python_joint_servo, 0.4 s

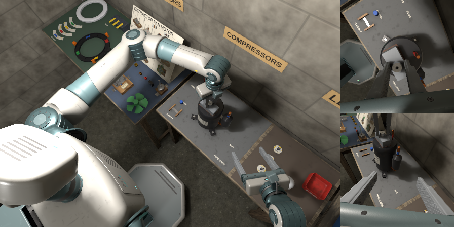R joints 79 84 -91 134 -94 30 -7, 507 -266 286, 47 64 -61, 80 -59 0, 96. L joints 84 14 -82 94 -95 97 149, 591 -10 249, 0 0 -100, 94 -35 0, 33. Torso joints 779. Base. Camera 236 -220 1068, 22 34 -91, 70 -70 -10
right.servo_j([1.373, 1.474, -1.586, 2.334, -1.633, 0.517, -0.127])
right.gripper.move(0.096)
left.servo_j([1.470, 0.250, -1.438, 1.642, -1.665, 1.687, 2.594])
left.gripper.move(0.033)
torso.move(0.779)
base.move(0.000, 0.000, 0.000)

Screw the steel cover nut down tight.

left.servo_j([1.470, 0.249, -1.438, 1.644, -1.664, 1.689, 2.602])
left.gripper.move(0.000)
